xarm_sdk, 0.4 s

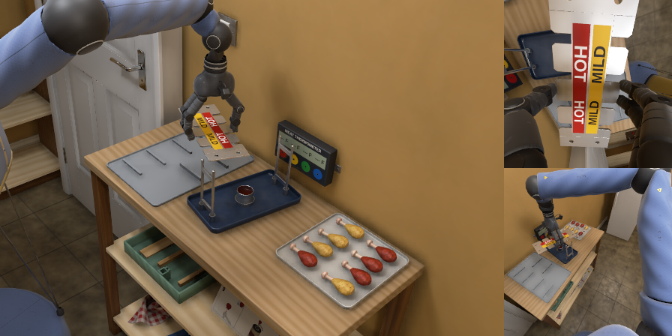R 772 -36 239, -3 -3 -100, -96 -28 3, 106, tips 0 -65 177, 15 63 178, -15 63 178. Base. Camera 699 -1428 1103, 11 81 -58, 99 -9 6
arm.set_servo_cartesian([771.7, -36.2, 239.4, 178.1, -1.3, -73.8])
arm.set_gripper_position(590)
arm.move_thumb(0.0, -65.0, 177.0)
arm.move_index(15.2, 63.1, 178.0)
arm.move_middle(-15.2, 63.2, 178.1)
base.move(0.0, 0.0, 0.0)

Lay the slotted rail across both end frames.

arm.set_servo_cartesian([812.2, -54.6, 247.5, 178.2, -1.9, -99.6])
arm.set_gripper_position(508)
arm.move_thumb(0.0, -36.6, 175.7)
arm.move_index(15.2, 41.7, 177.9)
arm.move_middle(-15.2, 41.7, 177.9)
